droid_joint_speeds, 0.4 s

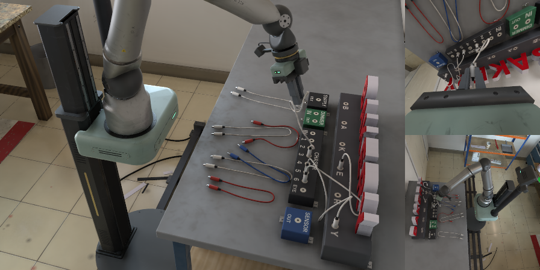R joints 38 19 57 113 -43 45 65, 544 42 1066, 35 -14 -92, 38 93 0, 11. Torso joints 532. Base. Camera 589 -947 1764, -24 72 -65, 96 28 -4

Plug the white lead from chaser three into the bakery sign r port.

[0.01, -0.01, -0.38, 0.02, -0.76, -0.42, 0.45, 1.00, -0.001, 0.000, 0.000, 0.000]
